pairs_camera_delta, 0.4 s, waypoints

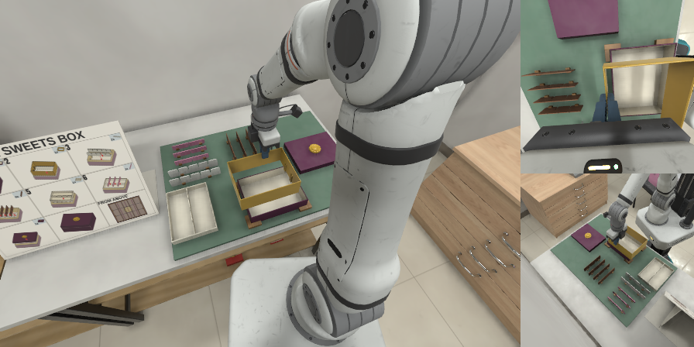R 13 -62 692, 0 59 81, 34 76 -55, 2. Camera 651, 0 -59 -80

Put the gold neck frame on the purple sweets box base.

position x=-5 y=+14 z=-11 rotation rx=-0.5 ry=-0.4 rz=+0.3 grip=-2
